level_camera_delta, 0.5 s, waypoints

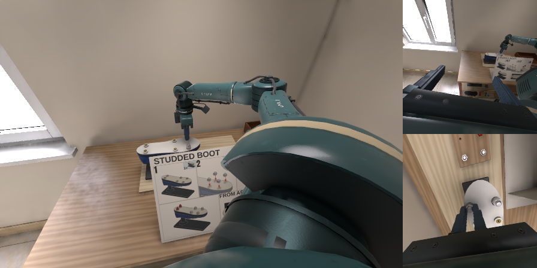R -66 454 575, -1 100 0, 19 0 -98, 15. L -374 32 -198, -15 45 88, 99 13 11, 110. Base. Head -54 38. Camera 632, 0 62 79, 100 0 0

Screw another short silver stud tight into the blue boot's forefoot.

R500500500500500500515 L500500500 B500500500
